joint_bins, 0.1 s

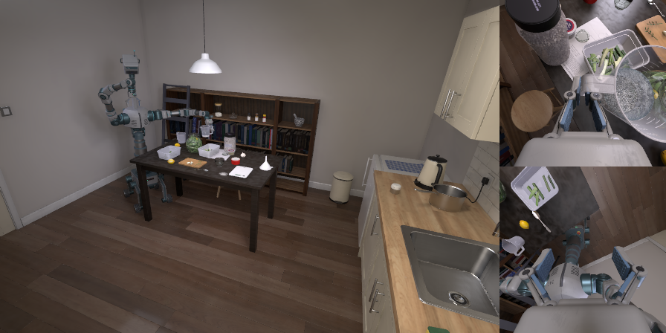R joints 161 18 -121 69 -33 108 -136, 436 -118 528, 0 0 -100, 0 -100 0, 96. L joints 108 84 -95 75 101 -51 -13, 575 646 214, 71 -4 -70, -2 -100 4, 6. Torso joints 255. Base. Camera 3035 -819 1022, -71 58 -40, 63 78 3

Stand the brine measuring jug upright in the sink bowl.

128 128 128 128 128 128 128 255 129 129 128 134 119 128 133 0 128 128 128 128
